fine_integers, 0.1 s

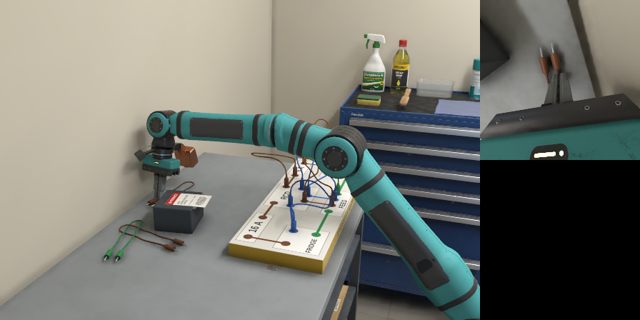R 928 -396 16, 12 17 -98, 84 -54 1, 3. Base. Camera 721 1123 703, -3 -93 -35, -100 4 -1
92778,-39584,1572,-26579,-14597,-2840,261,0,0,0

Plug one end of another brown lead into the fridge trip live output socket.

92753,-39607,1592,-26575,-14590,-2848,0,-15,15,-1
